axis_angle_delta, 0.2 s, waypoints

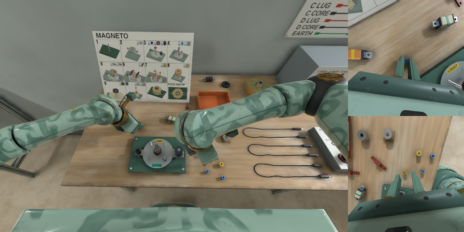R 315 -102 75, 11 -27 -96, -93 -37 0, 29. L 457 151 17, 30 -31 -90, -71 -70 0, 11. Base. Head 0 55. Camera 140 0 538, 57 0 -82, 0 -100 0

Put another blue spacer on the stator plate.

right position: -3.2 -0.9 -0.9; rotation: 0.04 0.02 -1.00 23.6
left position: 0.0 0.0 0.1; rotation: 0.06 0.66 0.75 0.4; gripper: 0.0
base: -0.1 0.1 0.0
